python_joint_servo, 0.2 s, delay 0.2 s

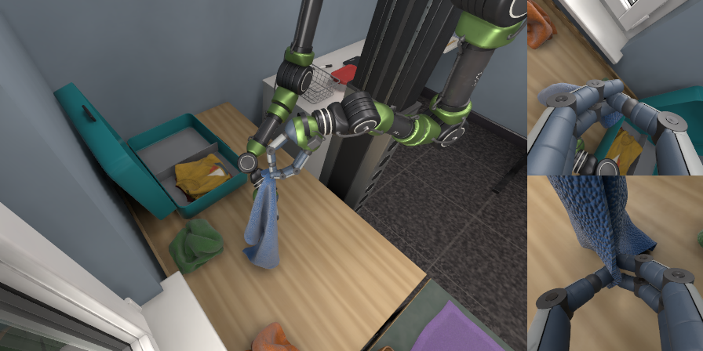R joints -18 5 54 68 -67 8, 460 55 76, 48 56 -67, 75 -66 -3, 0, tips 0 -7 142, 12 9 144, -12 7 144. L joints -16 -22 139 17 -39 133, 490 113 454, 74 1 -67, 48 -70 53, 0, tips 0 0 140, 12 0 143, -12 -2 144. Torso joints 842. Base. Camera 773 421 942, -41 -49 -77, -80 60 3
right.servo_j([-0.306, 0.081, 0.949, 1.179, -1.176, 0.134])
right.gripper.move(0.000)
right.move_thumb(0.000, -0.007, 0.142)
right.move_index(0.012, 0.009, 0.144)
right.move_middle(-0.012, 0.007, 0.144)
left.servo_j([-0.283, -0.379, 2.431, 0.291, -0.678, 2.322])
left.gripper.move(0.000)
left.move_thumb(0.000, 0.000, 0.140)
left.move_index(0.012, 0.000, 0.143)
left.move_middle(-0.012, -0.002, 0.144)
torso.move(0.842)
base.move(0.000, 0.000, 0.000)

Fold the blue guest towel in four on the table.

right.servo_j([-0.297, 0.045, 1.039, 1.130, -1.188, 0.182])
right.move_thumb(0.000, 0.017, 0.127)
right.move_index(0.012, -0.011, 0.134)
right.move_middle(-0.012, -0.012, 0.134)
left.servo_j([-0.255, -0.390, 2.428, 0.327, -0.670, 2.289])
left.move_thumb(0.000, -0.019, 0.127)
left.move_index(0.012, 0.016, 0.133)
left.move_middle(-0.012, 0.017, 0.133)
